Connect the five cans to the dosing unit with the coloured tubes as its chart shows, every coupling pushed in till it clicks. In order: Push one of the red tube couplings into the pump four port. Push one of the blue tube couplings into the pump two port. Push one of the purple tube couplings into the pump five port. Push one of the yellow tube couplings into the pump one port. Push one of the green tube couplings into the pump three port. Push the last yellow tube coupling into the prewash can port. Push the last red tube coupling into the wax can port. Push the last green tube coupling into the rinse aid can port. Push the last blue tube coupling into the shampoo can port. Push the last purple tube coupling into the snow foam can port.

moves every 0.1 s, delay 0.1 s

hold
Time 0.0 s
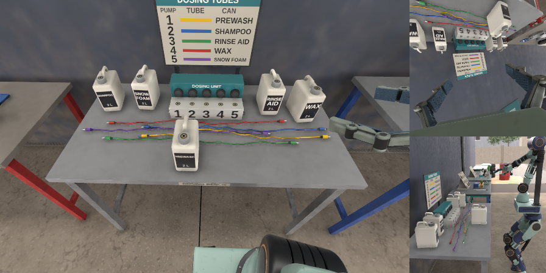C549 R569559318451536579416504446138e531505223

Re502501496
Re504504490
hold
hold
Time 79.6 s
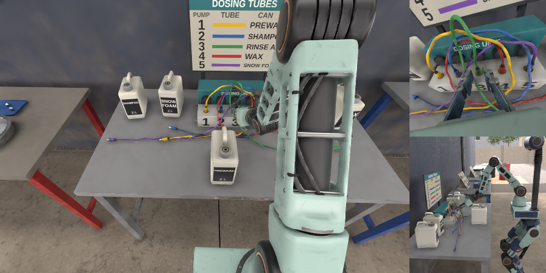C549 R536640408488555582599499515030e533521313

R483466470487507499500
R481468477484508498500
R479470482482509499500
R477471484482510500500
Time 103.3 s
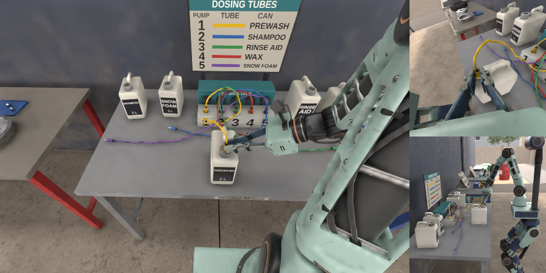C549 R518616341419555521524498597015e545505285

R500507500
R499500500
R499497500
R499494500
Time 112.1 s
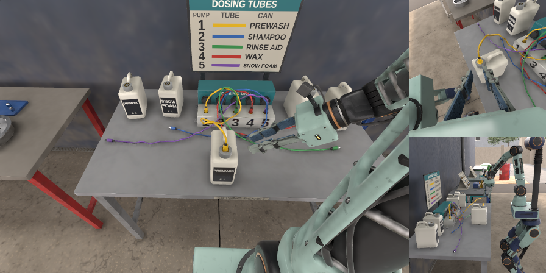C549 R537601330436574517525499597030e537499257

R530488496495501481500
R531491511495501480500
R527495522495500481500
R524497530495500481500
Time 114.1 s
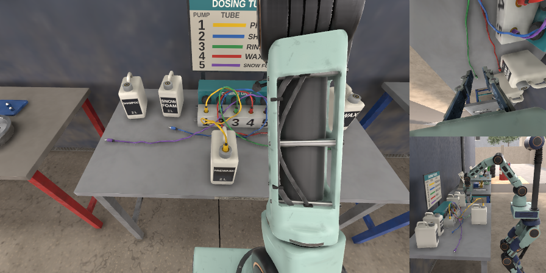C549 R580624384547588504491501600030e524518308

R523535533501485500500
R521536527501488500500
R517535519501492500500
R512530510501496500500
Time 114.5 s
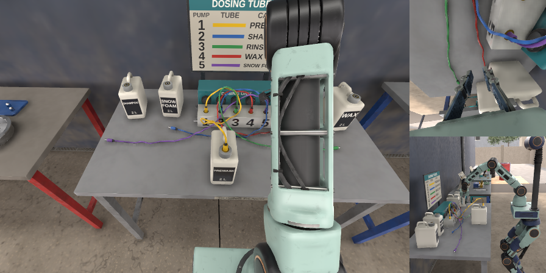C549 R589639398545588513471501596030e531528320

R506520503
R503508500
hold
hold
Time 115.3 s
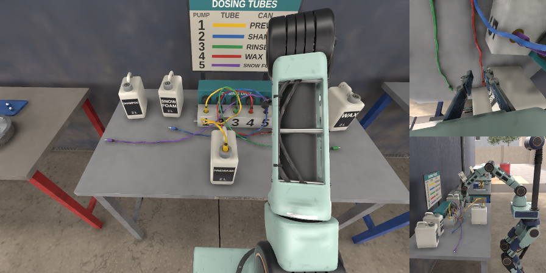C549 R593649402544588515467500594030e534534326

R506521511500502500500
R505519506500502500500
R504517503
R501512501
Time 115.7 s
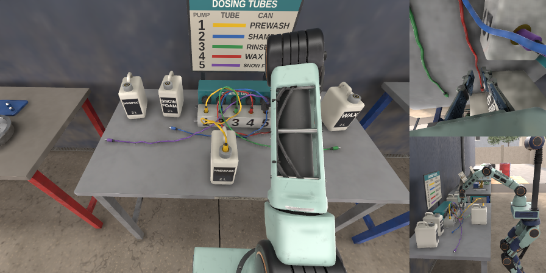C549 R596658406544589513470501596024e536543331

R501508501
R500505500
hold
hold
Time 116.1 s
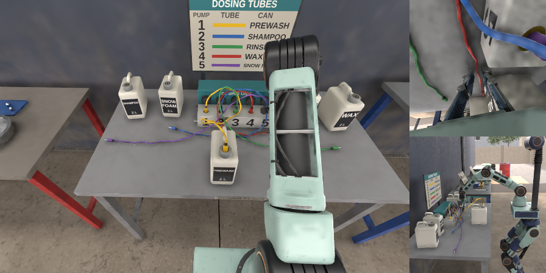C549 R596662406545588513470500596024e537545333

R500499500501500500476
hold
R500500500
hold
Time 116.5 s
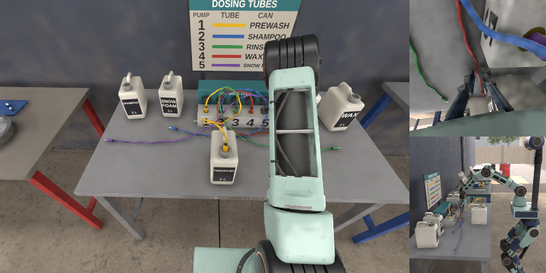C549 R596662406545588514470499596009e537545333

hold
hold
R500499498
R499495489500502500500
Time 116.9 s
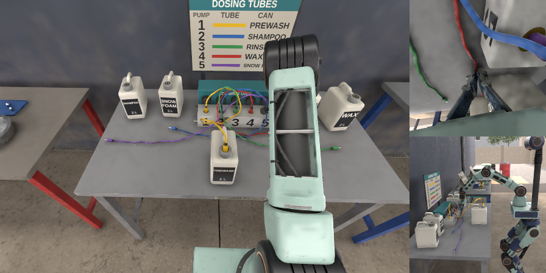C549 R596662406545588514470500596004e537545333

R497491479500505500500
R495492474499510500500
R494495474499515500500e483495497
R493499475499518500500
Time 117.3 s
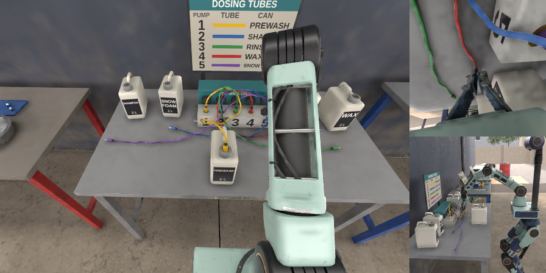C549 R595659399546588511478499598004e534540330

R493502475500518500500
R495507478499514500500
R498510483499510500526
R499506491
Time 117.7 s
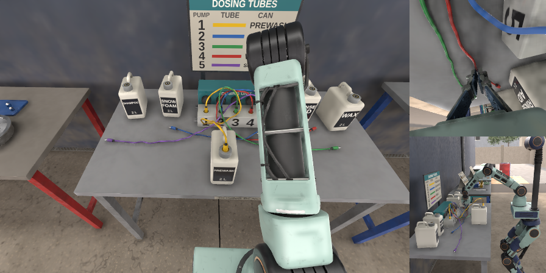C549 R593660388547588500502500600004e527540330

R500502497
hold
hold
hold
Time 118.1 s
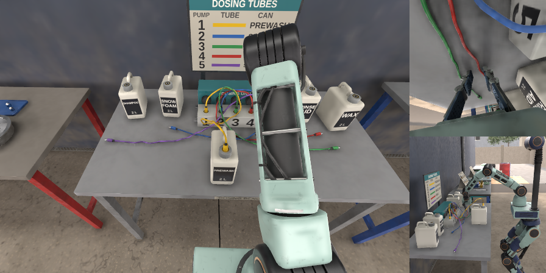C549 R592661386547588497506500600030e527541330

R500498500
R501487500
R504476500500499499500
R520473503500493497500
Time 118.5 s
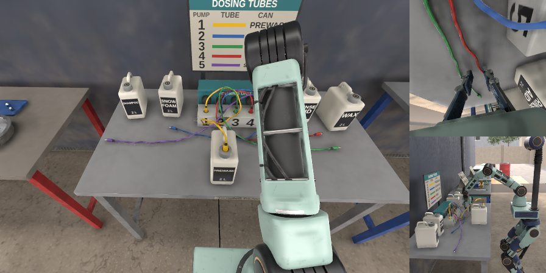C549 R593658386547588497506500600030e527540329

R536478507500487494500
R545487509500484493500
R543494509501485493500
R537499508501489495500
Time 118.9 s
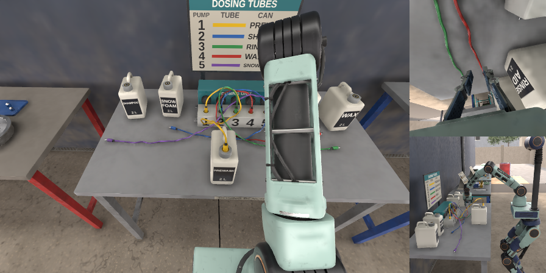C549 R608650389554584507487500599030e531535327

R527500506501493497500
R514500503
R504499501
hold
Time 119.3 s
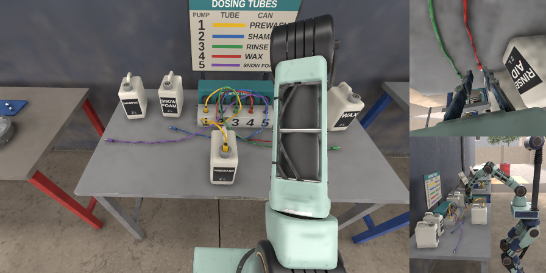C549 R617650391556582512479500598030e537536327

hold
R508506504500499499500
R516512507
R518516508500498500500
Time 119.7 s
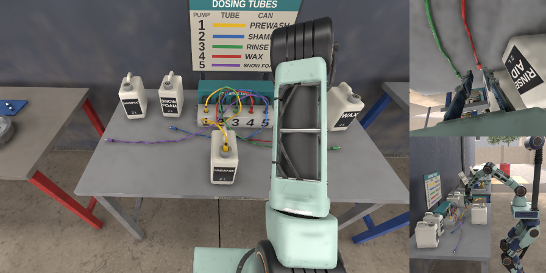C549 R620651392556582512478500598030e538537328

R515517507
R511517504
R506516502
R503512502
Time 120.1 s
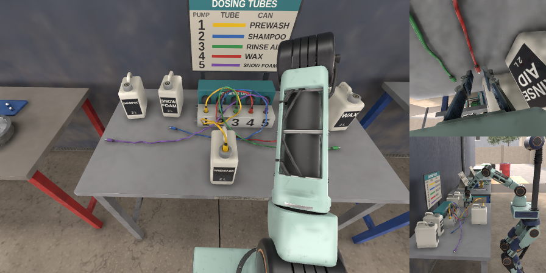C549 R625659394556582513477500597030e543544331

R502509501
R501505500
hold
hold
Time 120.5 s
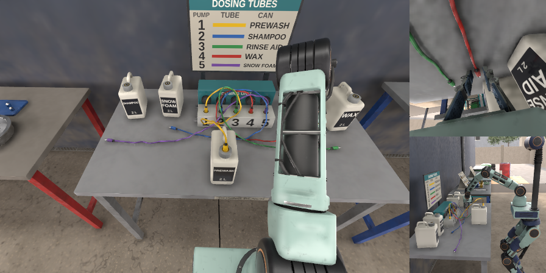C549 R626662395556582514477500597030e544547333

R500500500500500500470
hold
hold
hold
hold
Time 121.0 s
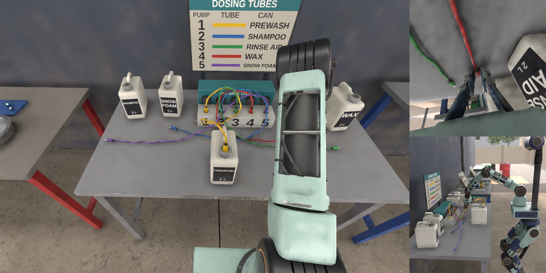C549 R626662395556582514477500597014e544547333

hold
hold
hold
R496485499
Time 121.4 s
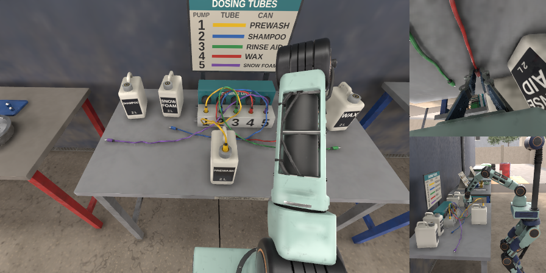C549 R626662395556582514477500597013e544547333

R492471497500502501500e493481490
R491468496499508504500
R494474498498514507500
R498479499499517508500
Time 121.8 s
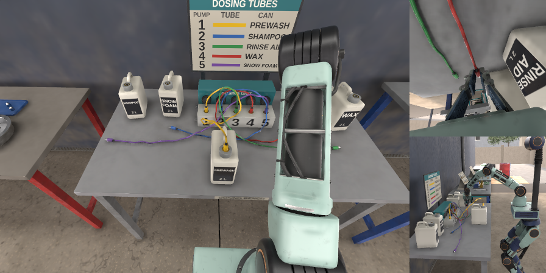C549 R623651394554584509484500599013e543541330

R500483498499517508500
R501486498500517509500
R502488498501517509500
R502488497501517508500
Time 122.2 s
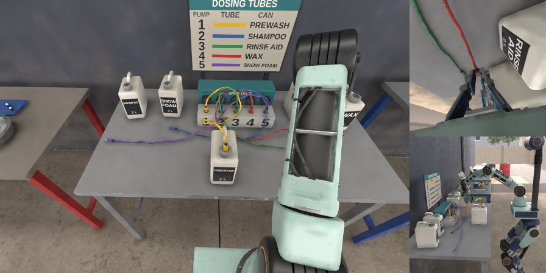C549 R623643393542591495513500599013e551542329

R503488496501517508500
R503488496502516508500
R503488496503516508500
R503488496503517508500
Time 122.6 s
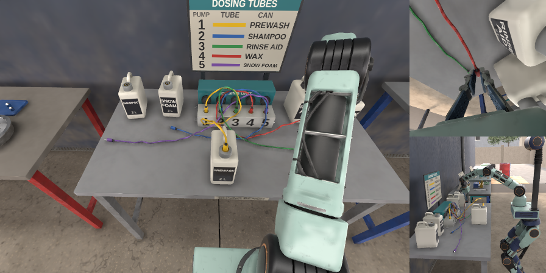C549 R623638391530595489534500594013e556544329

R503488495504517508500
R503489495504516508500
R503488495505516507500
R504488495505516507500
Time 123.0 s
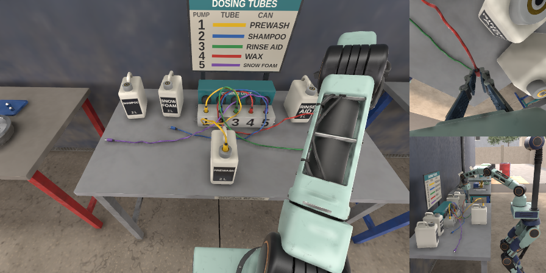C549 R625633390516598489556500583013e563546327

R504487495506517507500
R505487496506517507500
R505487496507516507500
R506487497507516506500
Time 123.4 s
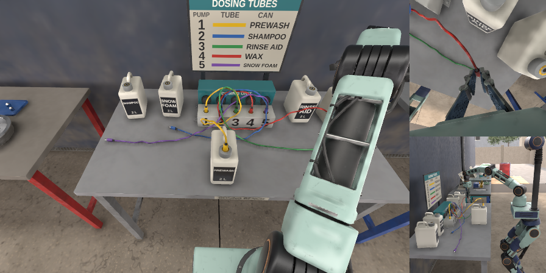C549 R626628388504600495575500566013e568545323

R506487498508516505500
R506487499508516505500
R507488499508516505500
R508488500509516505500
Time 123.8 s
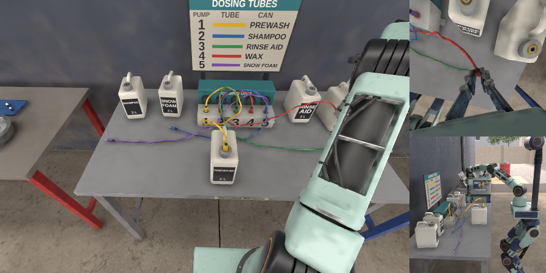C549 R629622387497600507589500546013e572540318

R507488501510515504500
R507487502510515503500
R507488502510516503500
R508489503510516502500
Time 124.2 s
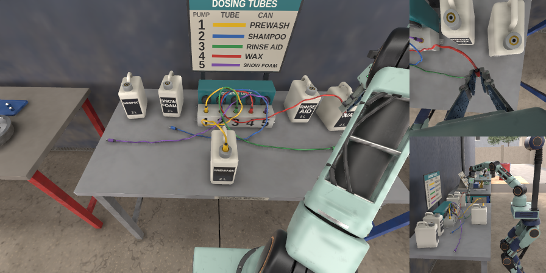C549 R632617388495597522597500524013e573535313

R509489503510515502500
R508489504511515501500
R509489505511515500500e491484490
R508489505511515499500e489485491
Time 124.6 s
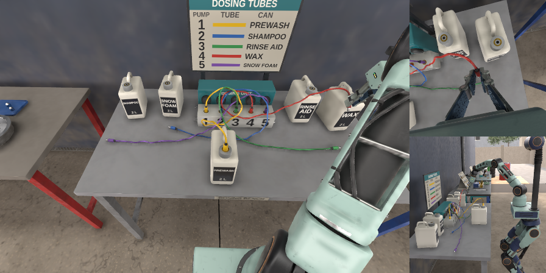C549 R636613389500593538600500501013e572528307

R508490506511515499500
R508491506512514499500
R508490507512514498500
R509490507511514497500
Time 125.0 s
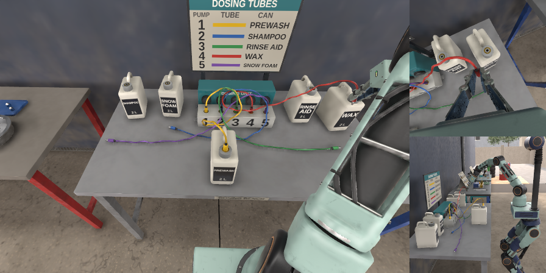C549 R640608392511585552598500479013e568522303

R509490508511514496500
R509491509512514496500
R509492509512514495500
R510494510511514495500
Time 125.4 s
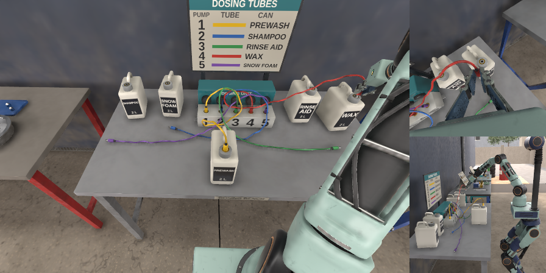C549 R644604396528574561591500459013e564518299

R511495512511514494500
R513502516510513494500
R515508517509511494500
R513512515506507496500
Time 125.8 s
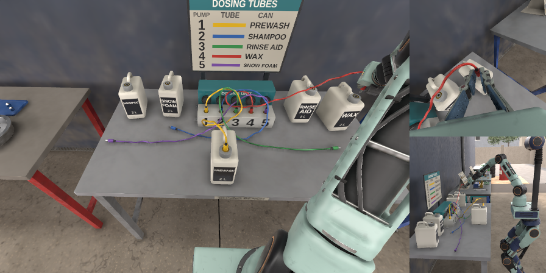C549 R649604401546562564581500442013e564518299

R511511511503504498500
R505506508
R501502503
hold
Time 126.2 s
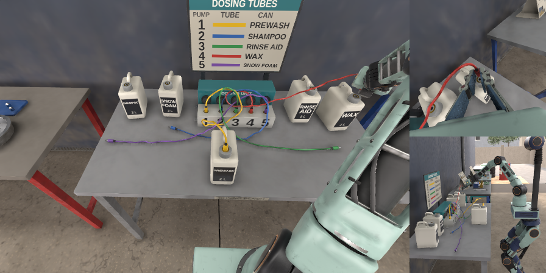C549 R652609406551558564578500437014e571522300

hold
hold
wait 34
R499505501
R499510502500500501500
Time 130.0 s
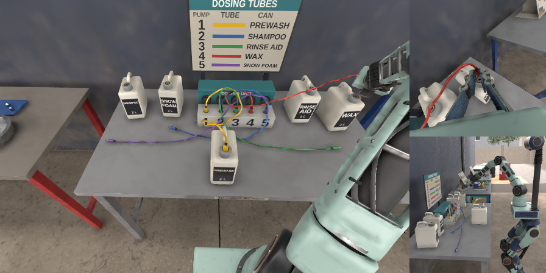C549 R653608405551558564578500437014e572522300

R499510503
R499507502
R499505501
R500506500
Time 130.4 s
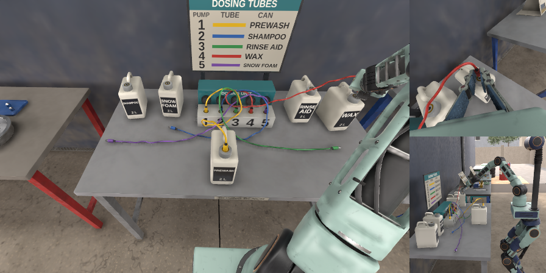C549 R652612406551558564578501437014e574524300

R500508500
R500509500
R500512500
R500515499500500501500
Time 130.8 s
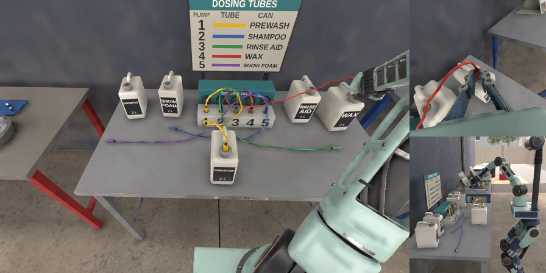C549 R652614406551558564578501437014e577525299

R499518499e516509495
R499519498e513509497
R499519499e507506501
R499517499e501503504
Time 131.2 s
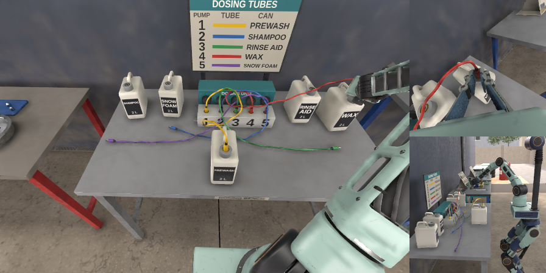C549 R652616407552556565578501437014e583528297

R499509499e494499506
R500504500
R500501500
R500498501
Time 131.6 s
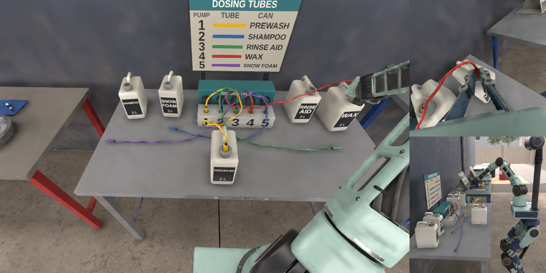C549 R652617406551557564578501437014e582528297

hold
hold
R500498501500500500516
hold
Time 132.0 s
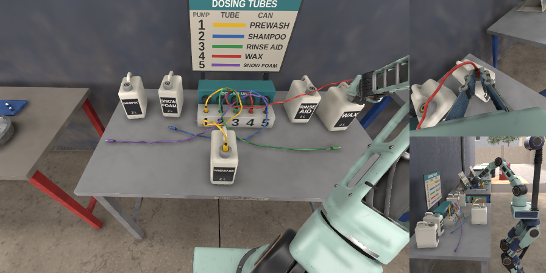C549 R652617406550558564578501437014e579527298

R500499500
hold
R499499498
R492492490
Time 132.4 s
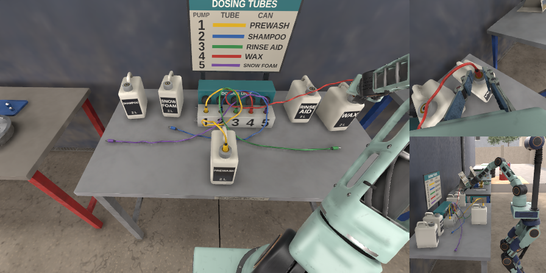C549 R652617406550558564578501437030e579526299

R484484480500498500500
R480479472497493502500
R480481470493488505500
R483485475491485505500
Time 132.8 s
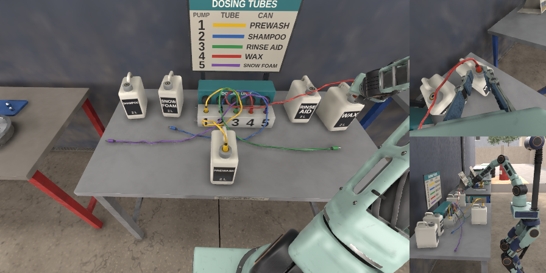C549 R646611399547560565581501441030e575519291

R487490479491484505500
R490494482490484505500
R491494483489483505500
R490494484489483504500
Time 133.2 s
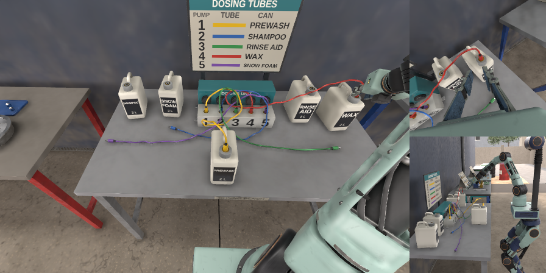C549 R640605389528571565592501460030e567513287

R491495484489484503500
R491495484489484502500
R490495485489483501500
R490496485489483501500
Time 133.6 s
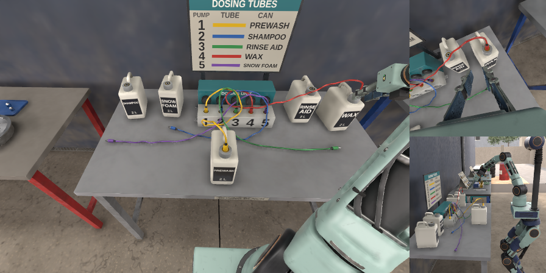C549 R636603383509581558599501484030e568514287

R490496485489484501500
R490496486489484500500
R489496486489484499500
R488497486489484498500
